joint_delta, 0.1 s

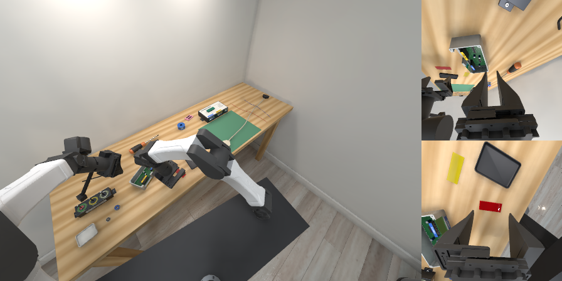R joints 43 43 75 65 100 -74, 417 -68 56, 8 -17 -98, -89 -45 0, 75. L joints 11 23 95 33 70 -33, 501 180 117, 39 -43 -81, 76 65 2, 20. Camera 22 -38 703, 57 -32 -76, -49 -87 0

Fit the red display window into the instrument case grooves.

R530546455540575538500
